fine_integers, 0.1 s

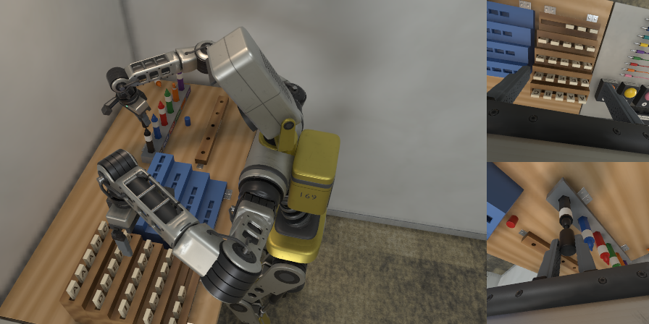R 539 -166 192, -12 -23 -97, 90 -44 0, 23. L 290 342 361, 0 0 -100, 0 100 0, 110. Base. Camera -73 776 1159, 17 -65 -74, -97 -26 0
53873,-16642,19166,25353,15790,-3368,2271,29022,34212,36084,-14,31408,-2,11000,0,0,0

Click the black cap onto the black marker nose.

53967,-16667,18366,25341,15787,-3338,0,29020,34203,36088,-13,31407,-2,11000,-8,-2,1
